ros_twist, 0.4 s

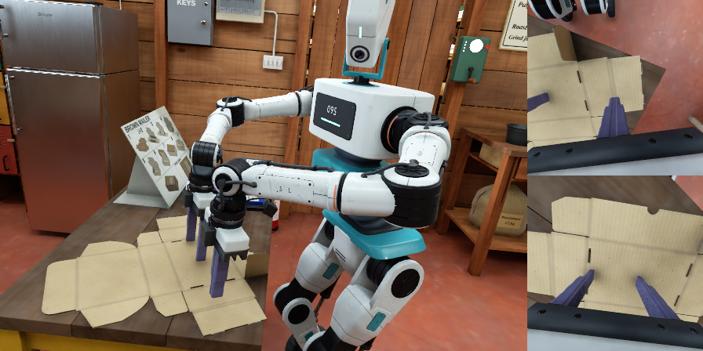R 511 2 15, 8 1 -100, -8 100 0, 92. L 512 241 50, 7 -6 -100, -8 99 -7, 0. Base. Camera 681 860 541, -36 -87 -34, -93 35 8

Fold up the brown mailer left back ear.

right_twist: {linear: {x: 0.000, y: 0.000, z: 0.000}, angular: {x: 0.00, y: 0.00, z: 0.00}}
right_gripper: {position: 0.092}
left_twist: {linear: {x: 0.171, y: 0.044, z: -0.029}, angular: {x: 0.09, y: -0.06, z: -0.01}}
left_gripper: {position: 0.000}
cmd_vel: {linear: {x: 0.000, y: 0.000}, angular: {z: 0.000}}
